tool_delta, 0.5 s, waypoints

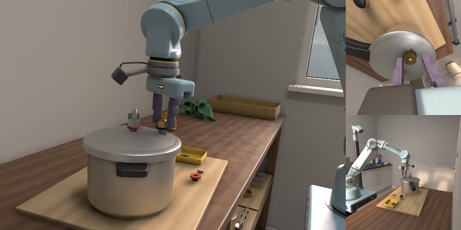R -19 144 638, -1 100 0, 67 1 -75, 35. Camera 335, 2 21 98, 100 -8 0

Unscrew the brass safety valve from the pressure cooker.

R500503500500500500500
